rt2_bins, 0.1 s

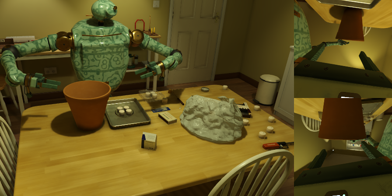R 439 -318 249, 23 95 -20, -95 18 -24, 110. L 419 158 256, -1 -96 -28, 99 -5 13, 110. Base. Camera 1803 -343 810, -84 34 -43, 35 93 4

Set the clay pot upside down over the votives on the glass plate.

0 127 126 126 138 154 128 0 133 120 124 126 155 126 0 128 128 128
